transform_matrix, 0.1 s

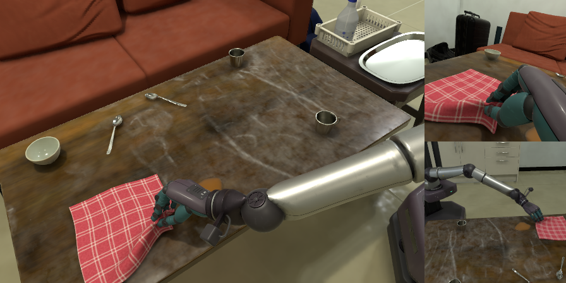R 901 236 46, 60 21 -77, 73 -52 43, 0, tips 17 36 125, 21 51 126, 5 49 126, -12 49 121, -27 49 109. Camera 691 525 639, 18 -65 -74, -98 -21 -5
matrix: 0.310 0.734 0.604 0.901 0.826 -0.523 0.212 0.236 0.471 0.434 -0.768 0.046; gripper: 0.000; thumb: 0.017 0.036 0.125; index: 0.021 0.051 0.126; middle: 0.005 0.049 0.126; ring: -0.012 0.049 0.121; little: -0.027 0.049 0.109

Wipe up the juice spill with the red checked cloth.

matrix: 0.311 0.734 0.604 0.901 0.826 -0.523 0.210 0.236 0.471 0.433 -0.769 0.046; thumb: 0.019 0.068 0.110; index: 0.019 0.031 0.117; middle: 0.005 0.041 0.121; ring: -0.012 0.048 0.121
